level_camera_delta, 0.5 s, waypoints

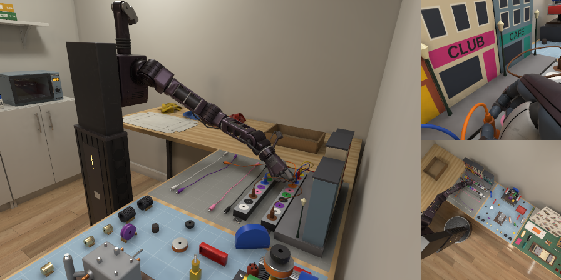R 311 437 800, 74 67 -8, -10 -1 -100, 2, tips 15 29 91, 15 49 91, 5 38 53, -8 37 47, -19 35 42. Base. Camera 490, 1 35 94, 100 -3 0

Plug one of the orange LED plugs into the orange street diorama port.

R500505501500500500498t500508496i501492496m500500500r500500500l500500500 B500500500
